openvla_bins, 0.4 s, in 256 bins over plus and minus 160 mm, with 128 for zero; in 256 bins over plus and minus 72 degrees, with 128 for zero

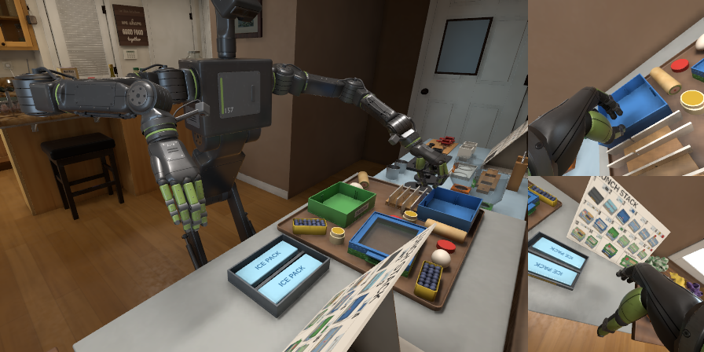R -154 63 582, -4 89 46, 60 39 -70, 96, tips 15 -12 123, 21 106 124, 4 106 125, -13 107 122, -28 104 102. L 566 26 980, 14 95 27, -72 -9 69, 16, tips 15 -31 125, 24 -62 125, 7 -62 125, -10 -41 66, -21 -39 59. Base. Camera 512, 0 -92 -40

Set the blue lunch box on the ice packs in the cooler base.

128 128 128 128 128 128 255 128 128 128 128 128 128 128 128 128 128 128 128 128 128 128 126 129 127 128 128 128 43 128 128 128 128 128 128 128 128 128 128 128 128 128 128 128 128 128 128
